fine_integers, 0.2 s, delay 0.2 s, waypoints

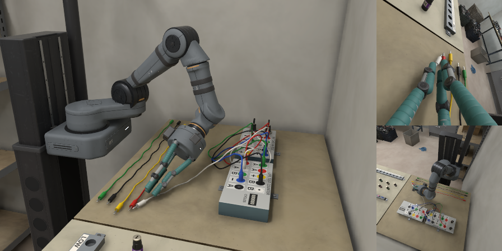R 385 -239 854, -38 -78 -50, -22 -45 87, 14. Base. Camera 670 -971 1340, -23 90 -36, 97 25 1
38452,-23878,85351,20485,-4779,-2721,1413,0,0,0

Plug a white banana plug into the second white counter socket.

37967,-25044,84303,20546,-4675,-2638,1412,2,-27,1
